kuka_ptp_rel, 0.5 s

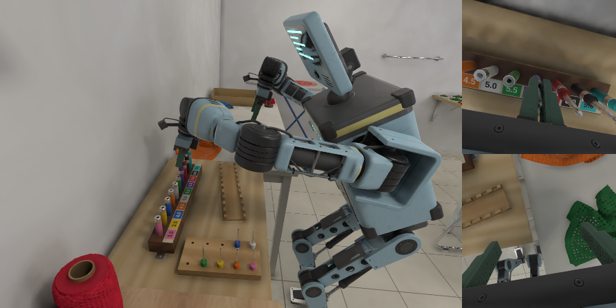R joints 133 59 -66 132 -77 106 -106, 394 -250 227, 26 0 -96, 0 -100 0, 110. L joints 132 14 -96 69 -92 83 -124, 654 74 128, 26 1 -96, 1 -100 -1, 5. Torso joints 347. Base. Camera 429 841 567, 5 -89 -45, -100 -8 4

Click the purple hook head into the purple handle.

R: PTP_REL {A1 0.13, A2 0.19, A3 0.15, A4 0.40, A5 0.25, A6 0.01, A7 0.25}
L: PTP_REL {A1 1.78, A2 -0.02, A3 1.02, A4 -0.15, A5 1.03, A6 1.91, A7 -0.36}
L: GRIP(0.0)
